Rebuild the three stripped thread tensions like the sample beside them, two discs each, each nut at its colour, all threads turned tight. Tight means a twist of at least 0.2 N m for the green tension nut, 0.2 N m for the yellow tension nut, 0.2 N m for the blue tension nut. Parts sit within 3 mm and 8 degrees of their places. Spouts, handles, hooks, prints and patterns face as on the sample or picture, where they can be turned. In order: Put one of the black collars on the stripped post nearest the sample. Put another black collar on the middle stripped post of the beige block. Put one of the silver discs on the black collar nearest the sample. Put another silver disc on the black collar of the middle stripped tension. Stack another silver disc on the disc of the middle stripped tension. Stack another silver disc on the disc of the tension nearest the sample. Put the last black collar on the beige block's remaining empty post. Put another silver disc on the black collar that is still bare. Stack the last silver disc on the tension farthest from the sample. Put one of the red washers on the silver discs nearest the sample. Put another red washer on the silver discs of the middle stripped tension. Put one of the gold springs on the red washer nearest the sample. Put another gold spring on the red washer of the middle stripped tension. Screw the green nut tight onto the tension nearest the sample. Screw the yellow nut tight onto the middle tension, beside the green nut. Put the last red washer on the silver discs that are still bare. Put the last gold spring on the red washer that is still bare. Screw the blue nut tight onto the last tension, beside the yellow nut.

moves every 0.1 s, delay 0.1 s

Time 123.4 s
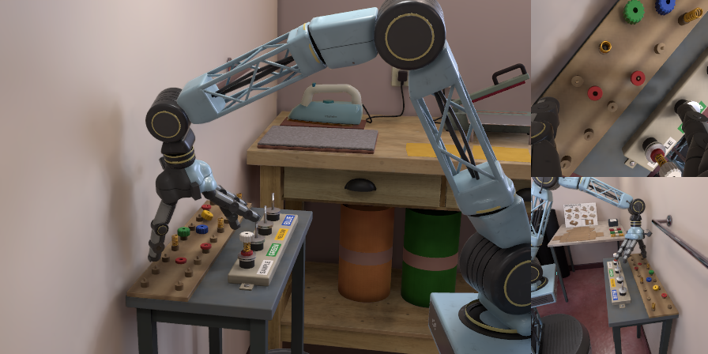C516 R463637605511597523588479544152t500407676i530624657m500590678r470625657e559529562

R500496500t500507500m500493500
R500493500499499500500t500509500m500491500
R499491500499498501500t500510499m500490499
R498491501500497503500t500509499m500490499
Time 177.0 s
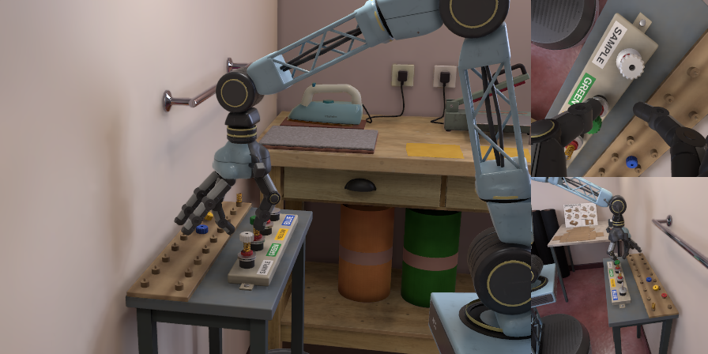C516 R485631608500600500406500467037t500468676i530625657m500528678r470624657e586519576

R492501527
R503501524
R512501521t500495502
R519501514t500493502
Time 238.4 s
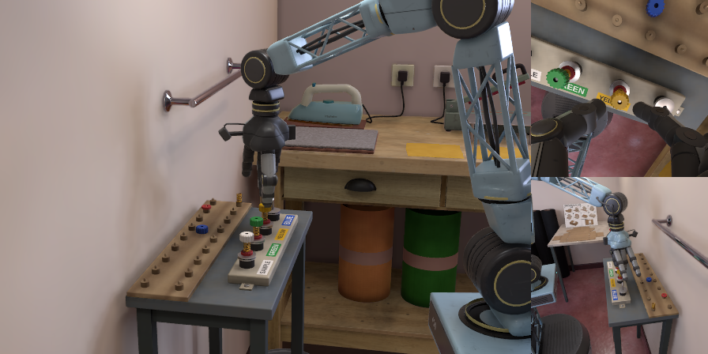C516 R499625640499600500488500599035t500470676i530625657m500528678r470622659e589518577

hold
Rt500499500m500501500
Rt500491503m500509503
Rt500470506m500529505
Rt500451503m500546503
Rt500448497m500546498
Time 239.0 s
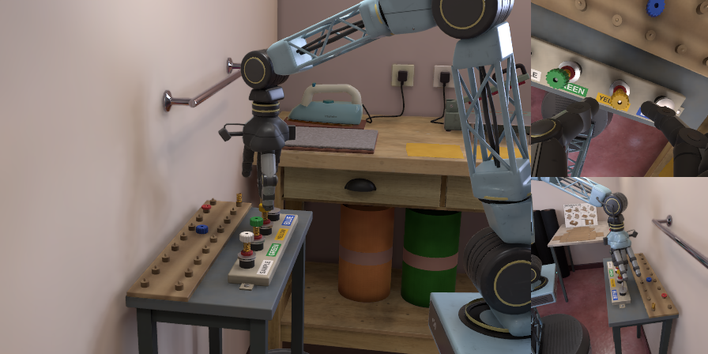C516 R499625640499600500488500599089t500444682i530625657m500556684r470622659e589518577

Rt500466495m500535495
Rt500482495m500518495
Rt500490496
hold
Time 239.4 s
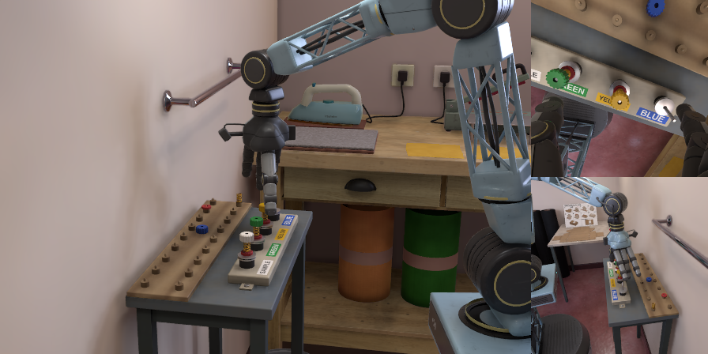C516 R499625640499600500488500599152t500410677i530625657m500589678r470622659e589518577

R500499500t500499499m500499500r500503497
R500495500t500504500m500495500
R499492502t500508500m500492500
R494492507500502503500t500510500m500491500r500503497
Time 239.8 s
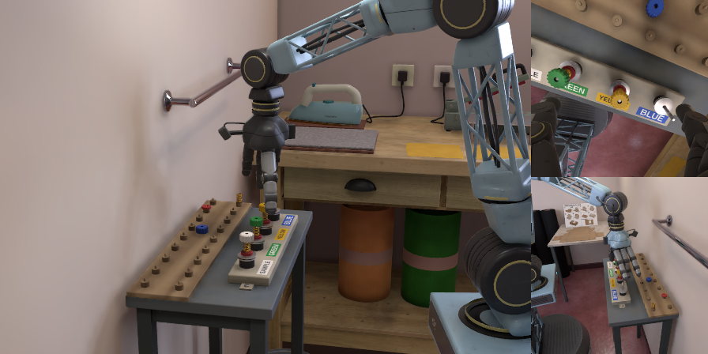C516 R499623640499600500488500599148t500413677i530625657m500584678r470622660e589518577

R489495514501503505500t500510499m500490499
R485498519501504507500t500509499m500490499
R483500520501504508500t500507500m500490500
R484502520501505508500t500506499m500490500
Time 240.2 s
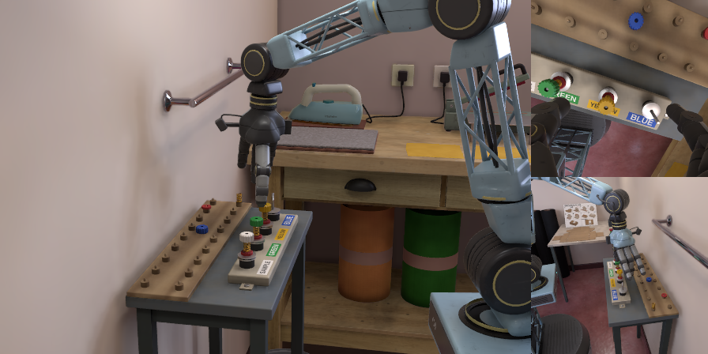C516 R493622647491600501493498600124t500424676i530625657m500571678r470621660e586519578

R484502521502505508500t500506499m500489500
R483502521502504509500t500507499m500489500
R483503521501504509500t500508500m500489500
R484504520501504509500t500509500m500489500
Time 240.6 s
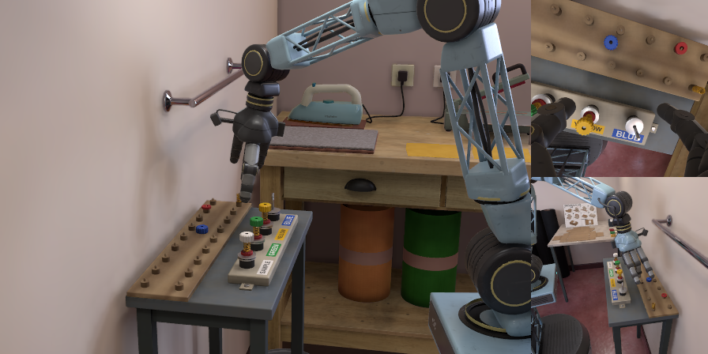C516 R486623655480598504499496600103t500432676i530625657m500558678r470621660e582520579

R484505520501505509500t500509500m500489500
R484505520501505509500t500509500m500489495
R484506521501504509500t500509500m500489490
R484506521500504509500t500509500m500489486
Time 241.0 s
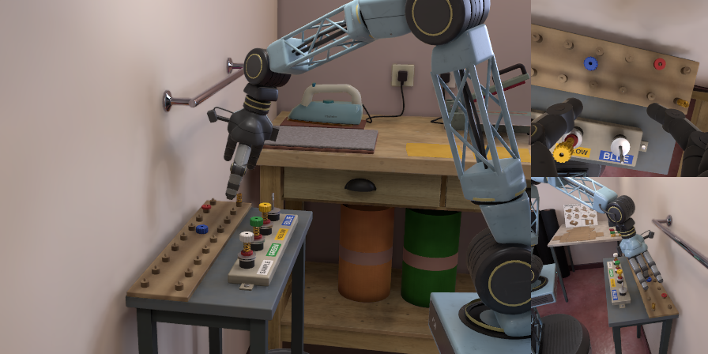C516 R479625664469595506506495600078t500442676i530625657m500542673r470621660e578522582

R484506520500504509500t500509500m500490487
R483507520500504509500t500510496m500491492
R483508520501504509500t500511491m500497497
R484509521500504509500t500511487m500497500
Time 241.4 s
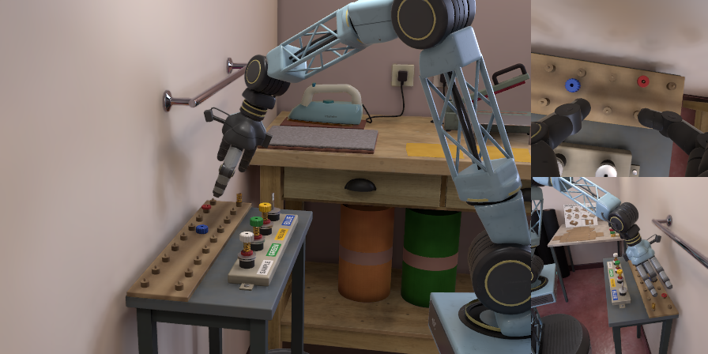C516 R472628672458591508512497599054t500454672i530625657m500531660r470621660e572524586

R483510520500504509500t500510486m500497500e485507509
R483513520500504509500t500510490
R484515519500504509500t500506498m500497499
R487518517500503507500t500503503i500496503m500488495r500501499
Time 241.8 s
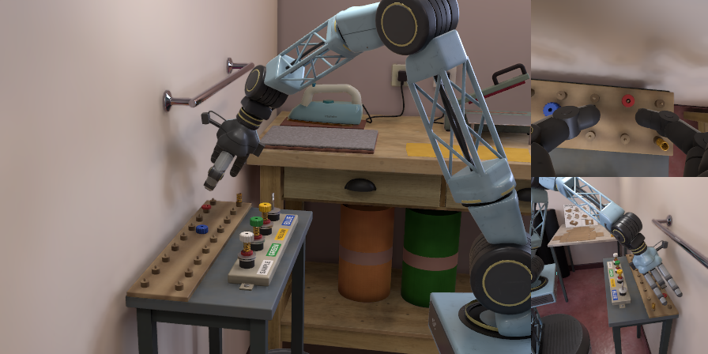C516 R465633680449585510518499598038t500467658i530625657m500528660r470621660e566527590

R490519513500503506500t500496501i500499500m500501500r500504496
R494516506t500499498i500501499m500503501r500504496
R498511502500501502500t500503497m500505502
R500505500t500504499m500502501r500505496
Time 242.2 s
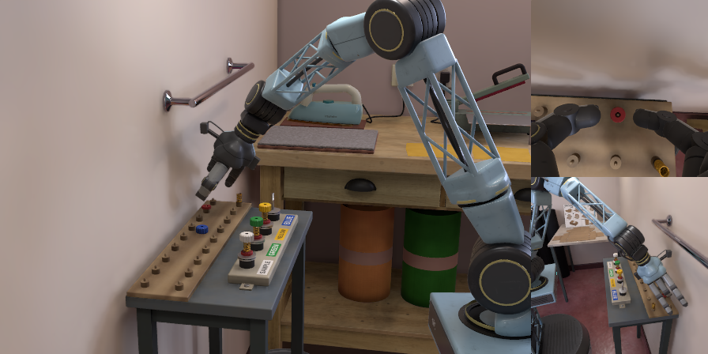C516 R462639684445582511520500598038t500466658i530625657m500527660r470620661e563529594

hold
R500500500t500501500
Rm500501500
hold
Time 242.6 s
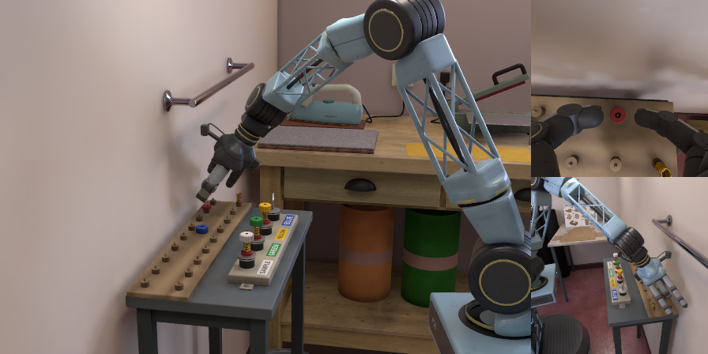C516 R462640684444582512520500598036t500469658i530625657m500529660r470625657e563529595

hold
R501506500t500502500m500498500
R501512500t500505500m500495500
R500516500
R500515500t500504500m500495500
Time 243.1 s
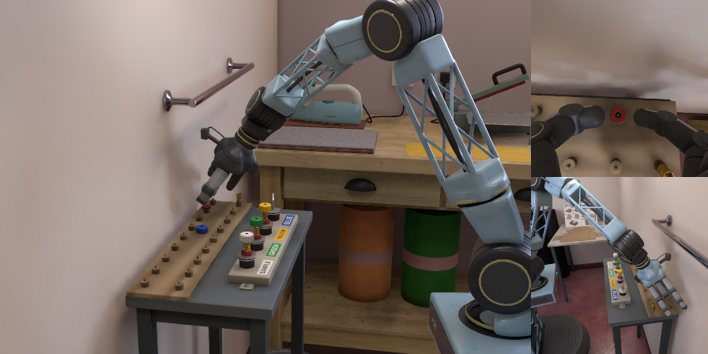C516 R463644684444582512520500598029t500473658i530625657m500525660r470625657e562530596

R500511500t500503500m500495500
R500505500t500503500m500495500
R500501500t500503500m500495500
Rt500504500m500495500
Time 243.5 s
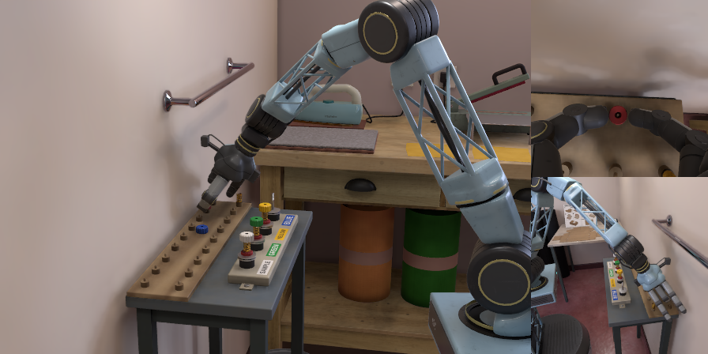C516 R463647684444582511520500598020t500476658i530625657m500519660r470625657e561531597

Rt500504500m500495500
R500500500t500504499m500495500
Rt500500499m500498499r500499500
Rt500502498i500496503m500495497r500497502
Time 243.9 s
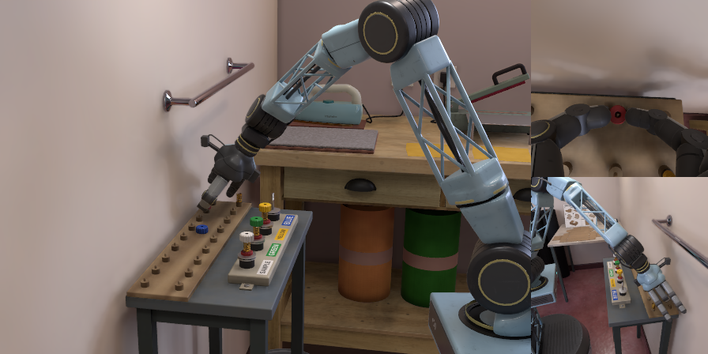C516 R463647684444582512520500598016t500478659i530625657m500517661r470624657e561531597

Rt500504497i500493506m500492495r500493506
R500497500i500492506r500492506
R500490500t500506497i500492506m500491496r500492506
R505480497i500492506r500492506
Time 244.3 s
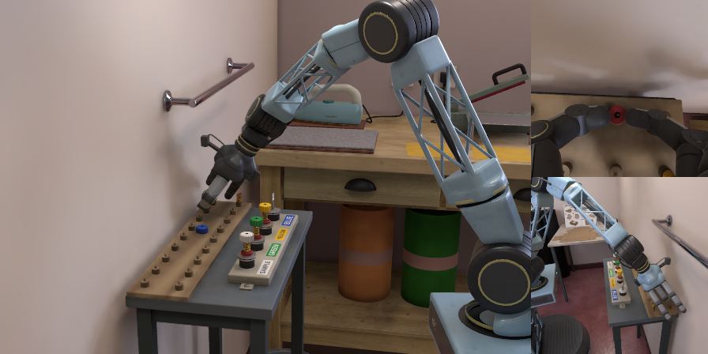C516 R462645684444582512520500598016t500477658i530616664m500516660r470616664e561530596

R513470493i500492505r500492505
R525468488500499500500i500492505r500492505
R535471484i500492505r500492505
R542478480i500492505r500492505
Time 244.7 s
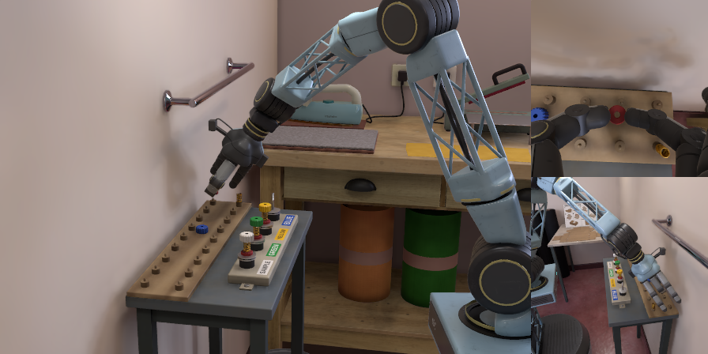C516 R471634680444582512520500598016t500477659i530606670m500516661r470606670e573524590

R545483477499499500500i500492505r500492504
R546487477i500491504r500491504
R547490478499499499500
R545493478
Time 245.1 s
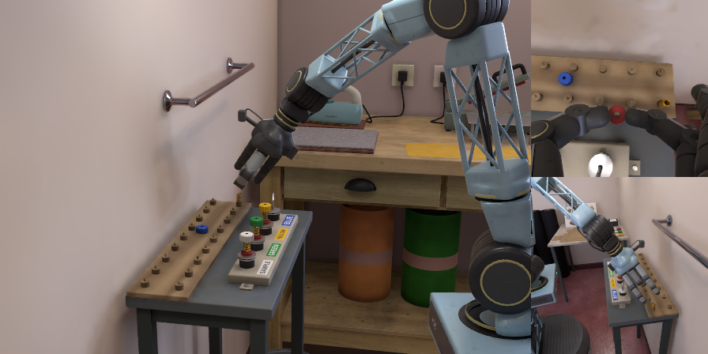C516 R490628671443582511519500598016t500477659i530596675m500516661r470596675e593518583

R541497480500498499500
R532501484
R521503489
R510504494
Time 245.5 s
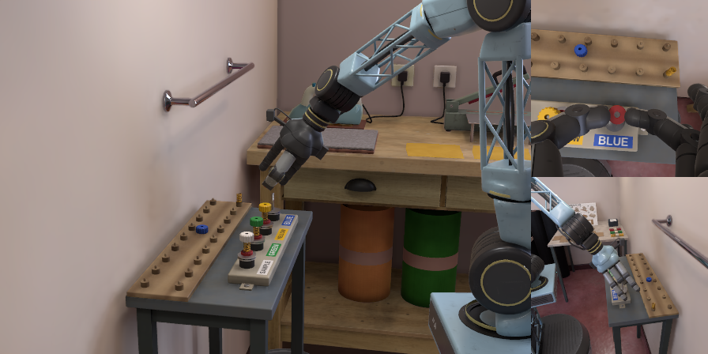C516 R503627664443582510517500598016t500477659i530595676m500516661r470595676e607516579

hold
hold
hold
hold
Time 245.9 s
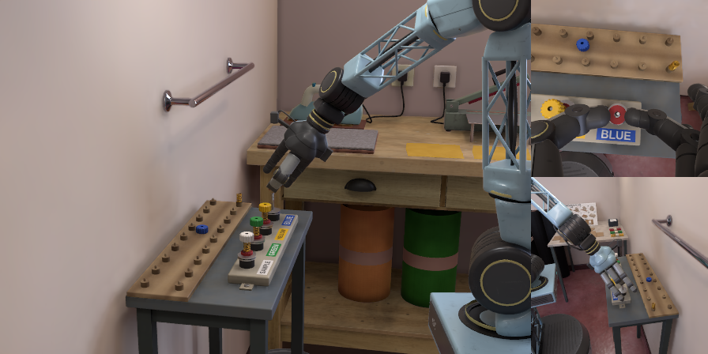C516 R504628663444582510517500599016t500477659i530595676m500516661r470595676e608516579

R500502501
R500504501
R499505501
R499505501
R500504501
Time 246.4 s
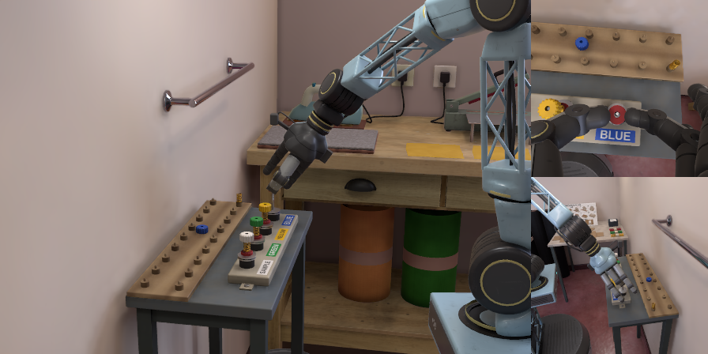C516 R504629664444582510517500599016t500477659i530595676m500516661r470595676e606517579

R500504500
R500503500
R500503500
hold
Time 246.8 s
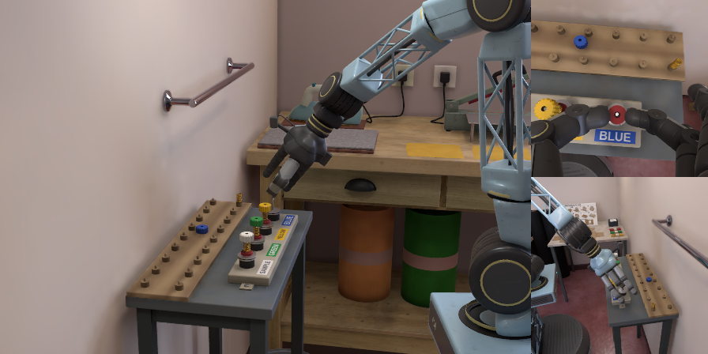C516 R504631664444582510517500599016t500477659i530595676m500516661r470595676e605517579

R500501500
hold
R500500500
hold
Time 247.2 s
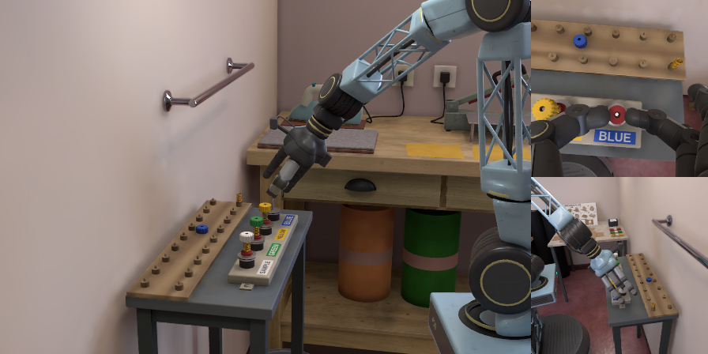C516 R504631664444582510517500599016t500477659i530595676m500516661r470595676e605517579

R500502500
R500507500
R500512500
R500514500
R500514500
